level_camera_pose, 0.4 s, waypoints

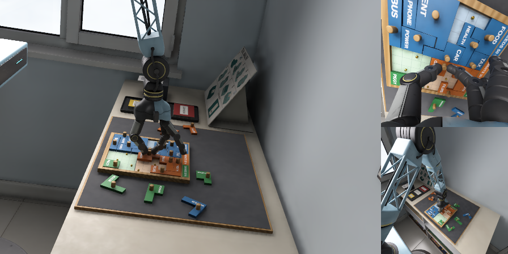R -34 649 1301, 6 100 2, 96 -6 27, 9, tips 0 -17 176, 30 107 170, 0 15 179, -30 105 171. Base. Camera 706, 6 39 92, 99 -15 0
R492662575506600502596494527009t500500500i500500500m500500500r500500500 B500500500

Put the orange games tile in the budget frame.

R492662575506600502596494528012t500498500m500501500 B501500500
